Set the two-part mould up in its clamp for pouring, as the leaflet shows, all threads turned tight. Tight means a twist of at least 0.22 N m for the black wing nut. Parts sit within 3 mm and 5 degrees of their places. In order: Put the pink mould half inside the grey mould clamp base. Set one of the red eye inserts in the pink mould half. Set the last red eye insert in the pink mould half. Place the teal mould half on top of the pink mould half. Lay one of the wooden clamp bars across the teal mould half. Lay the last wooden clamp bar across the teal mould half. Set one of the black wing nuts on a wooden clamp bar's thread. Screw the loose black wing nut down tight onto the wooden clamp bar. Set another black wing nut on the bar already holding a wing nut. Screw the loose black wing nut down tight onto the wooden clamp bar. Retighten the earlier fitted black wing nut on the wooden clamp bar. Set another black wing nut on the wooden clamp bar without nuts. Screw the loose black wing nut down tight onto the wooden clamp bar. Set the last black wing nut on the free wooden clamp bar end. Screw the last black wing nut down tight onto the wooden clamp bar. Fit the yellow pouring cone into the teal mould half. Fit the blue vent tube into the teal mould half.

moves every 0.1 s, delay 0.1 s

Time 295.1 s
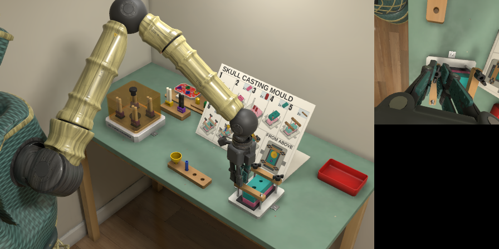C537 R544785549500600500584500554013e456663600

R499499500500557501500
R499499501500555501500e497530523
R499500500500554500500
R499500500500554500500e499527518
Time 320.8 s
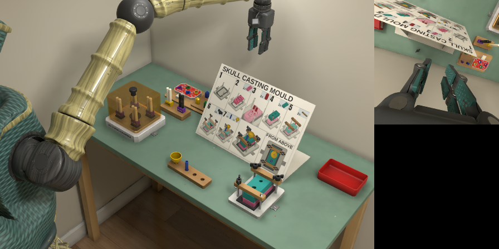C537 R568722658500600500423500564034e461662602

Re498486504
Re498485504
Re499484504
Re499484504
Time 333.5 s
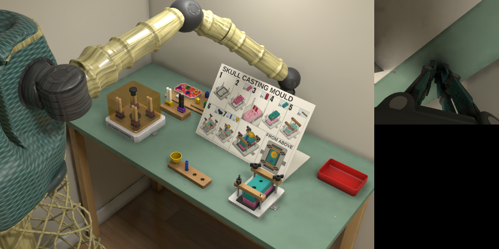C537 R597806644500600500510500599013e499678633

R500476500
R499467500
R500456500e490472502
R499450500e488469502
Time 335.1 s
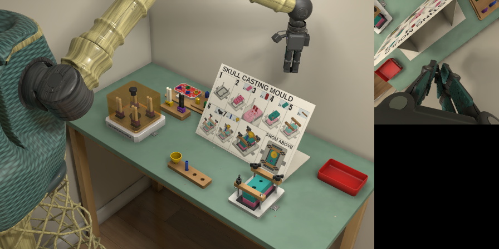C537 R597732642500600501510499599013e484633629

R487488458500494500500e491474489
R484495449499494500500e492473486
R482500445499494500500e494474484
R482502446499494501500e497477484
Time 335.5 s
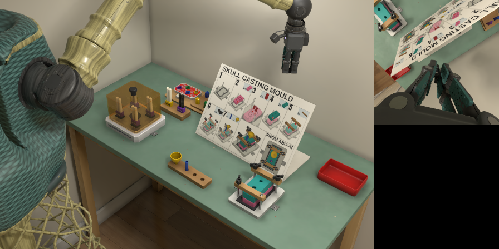C537 R591726625500600501503499600013e480621624

R482507446499494501500e500479483
R482513446499494500500e503482482
R483519448500494500500e507486481
R484523450500494500500
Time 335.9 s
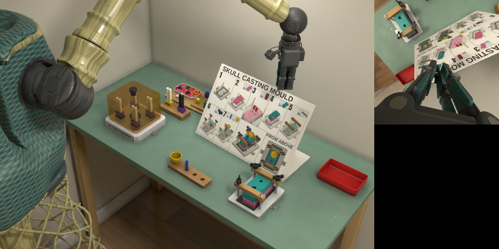C537 R583730602500600501494499600013e479611616

R485528452499494500500
R486530454499494500500e519495478
R485531454499494500500e521497477
R485531454500494500500e523497473
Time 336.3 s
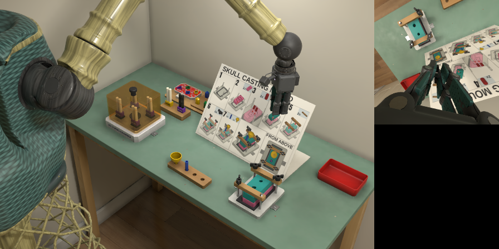C537 R576741581500600501484499599013e486607607

R485530454500494500500
R485531453499494500500
R486531454499494500500
R485531455500494500500e529502460
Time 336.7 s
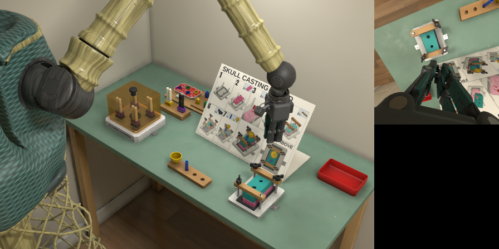C537 R570755561500600501475499597013e497606593

R486530457500494500500
R487530460499495499500
R489530468499497499500
R492528477
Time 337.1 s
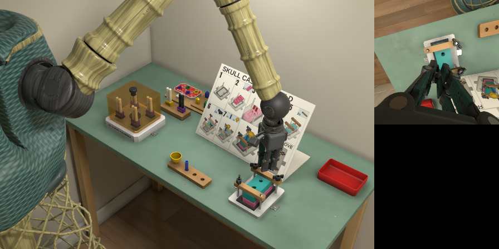C537 R564768543500600501467499594013e509608574

R494524485
R496519490500500500500
R497512494
R498506496
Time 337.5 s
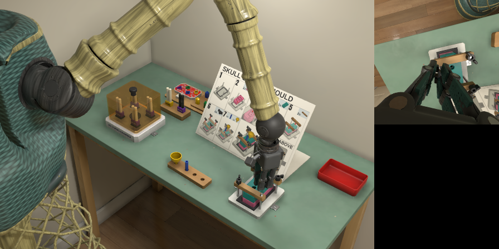C537 R562779535500600500466500594013e517612563

hold
hold
hold
hold
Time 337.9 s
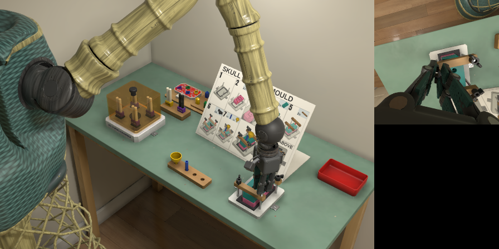C537 R561781534500600501466500594013e519613561

R499502500
R499505499
R499506499
R499506499
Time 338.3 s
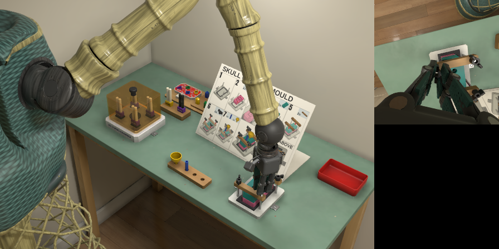C537 R561782534500600500466500594013e519614561

R499505500e503505501
R499505500
R499504501
R499502500
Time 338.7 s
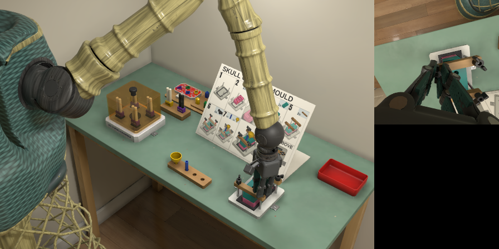C537 R561785534500600500466500594013e521616560

R499501500
hold
hold
R499501500500523500500
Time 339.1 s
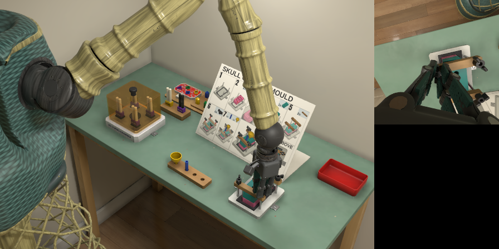C537 R561785534500600500466500594013e521616560

R499501500500546500500
R499501500500556500500e496514541
R499501500500557500500
R499501500501557500500
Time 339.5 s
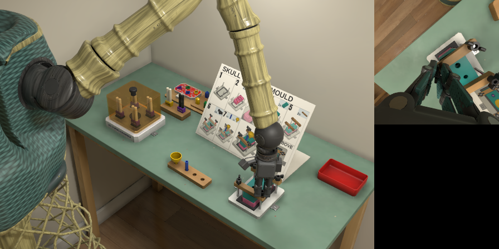C537 R561785534500600500518500598013e520620570

R499501500501557500500e495522540
R499501500500557501500
R499501500500557501500
R499501500500557501500e496521529
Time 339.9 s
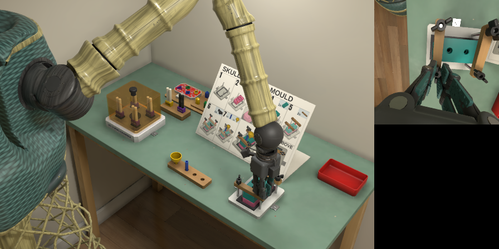C537 R561785534501600500585499552013e518628587

R499501500500555501500
R499501500500554501500e496520524
R500501500501554501500e496519522
R500501500501555500500
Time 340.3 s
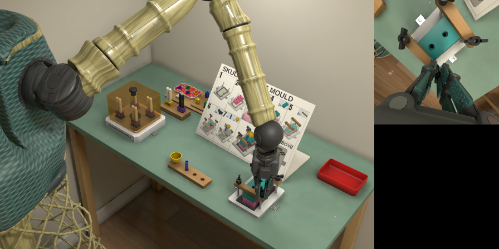C537 R561785534501600500597499474012e516635598

R500501500501555500500e497516516
R500501500501554500500
R500501500501553500500e498513511
R500501500501552500500
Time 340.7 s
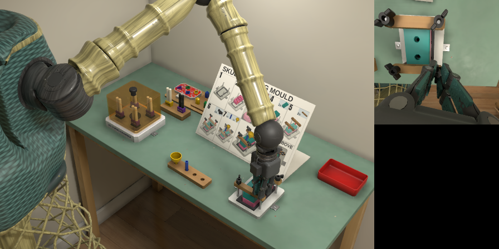C537 R561785534500600499549499413012e514642606

R500501500501552500500e498512509
R500501500501544500500
R500500500501525500500
hold
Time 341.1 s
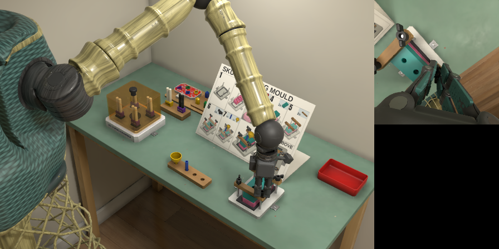C537 R561785534500600499479499402012e513646610

hold
R500500500500500500533
hold
hold
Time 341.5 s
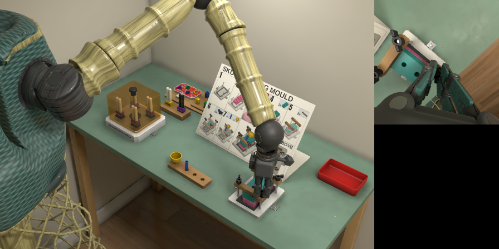C537 R561785534500600499473499404015e513647610

hold
R499499500500499500500
R499500500500483500500e501498498
R499500500500462500500
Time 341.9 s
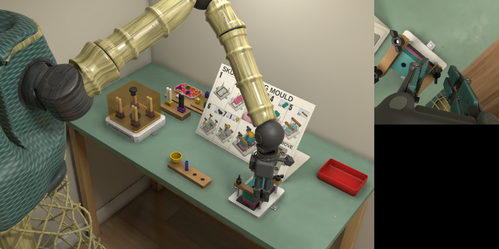C537 R561785533500600499473499404046e513647610

R499499500500450500500e503490490
R499499500500448500500e503490490
R499499500500447499500e503489489
R500499501500447499500
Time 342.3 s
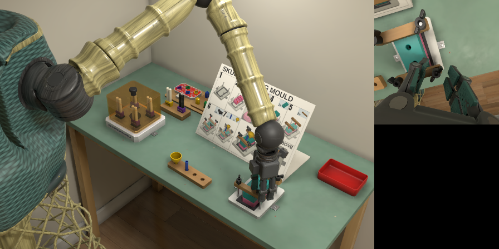C537 R561785533500600500537500407046e514643606

R499500500500447500500e504487486
R499500500500447500500
R499500500500447500500e504486483
R500499501500448499500
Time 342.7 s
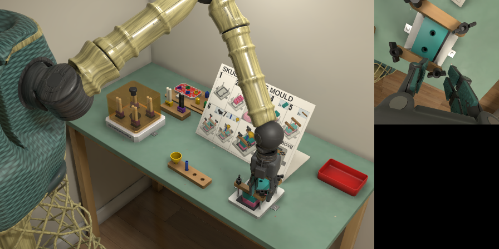C537 R561785533500600500592500461046e516637600

R500499500499448499500e504484480
R499498500499446500500
R499499500499445500500e504483475
R499500500500444500500
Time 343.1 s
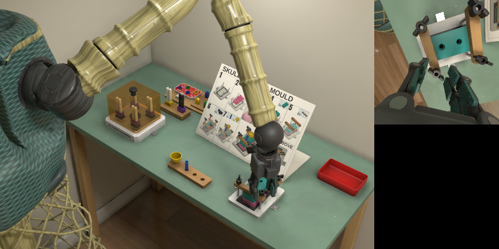C537 R561785534500600500593500538046e518630591

R499499500500443500500e506482465
R500499500500442500500
R499499500500442500500e505483461
R499499500500443499500
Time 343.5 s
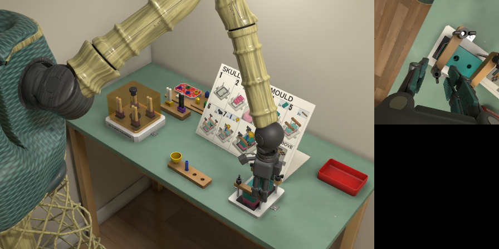C537 R561785534500600500533500594046e520622576

R499499500500443499500
R499499500499442500500e503490465
R500500500499442500500
R500500500500443500500e502494469
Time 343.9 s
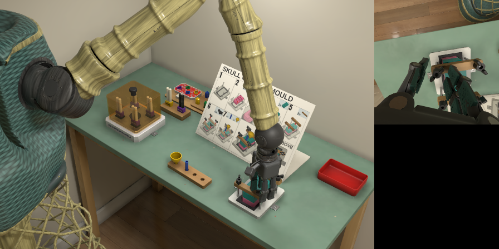C537 R561785534500600500450499587046e521616558

R499499500500443500500
R499499500500443499500
R499499501500442499500
R499499500499442500500
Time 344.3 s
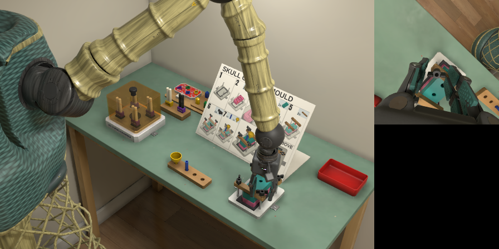C537 R561785534500600500402500519046e522614545

R499499500499443500500e501499480
R499500500500443500500
R499500500500442500500
R499500499500442499500e500501478
